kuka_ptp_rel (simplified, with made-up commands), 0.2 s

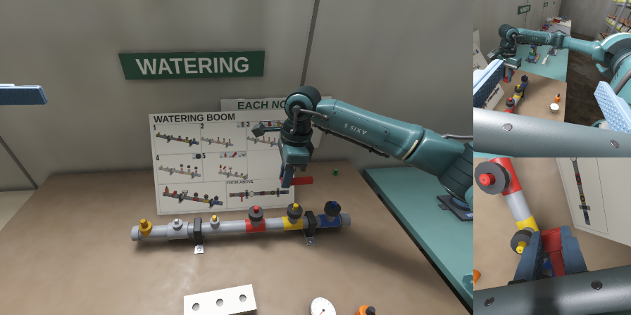R joints 72 51 -68 95 -99 96 -31, 488 -264 153, 0 5 -100, 96 -29 -2, 21. L joints 43 28 5 116 -59 88 -23, 362 141 449, -8 -99 -7, -100 8 0, 110. Torso joints 456. Base. Camera 113 -24 548, 77 -22 -60, -28 -96 0

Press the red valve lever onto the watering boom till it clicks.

R: PTP_REL {A1 0.98, A2 -4.96, A3 0.08, A4 3.13, A5 -1.68, A6 1.88, A7 20.01}
R: GRIP(0.6)
